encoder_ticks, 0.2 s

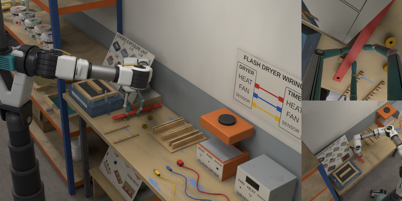R joints 65 61 -83 84 -101 74 -30, 519 -359 30, 0 0 -100, -58 -81 0, 44, tips 0 -12 200, 28 24 200, -27 24 200. Torso joints 474. Base. Camera -1400 -1221 1331, 81 31 -50, 37 -93 1
2788,2742,1109,3005,897,2892,1701,44,0,-12,200,28,24,200,-27,24,200,474,0,0,2048

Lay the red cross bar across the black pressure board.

2824,2784,1129,3069,914,2949,1733,29,0,5,194,27,16,199,-27,16,199,474,0,0,2048
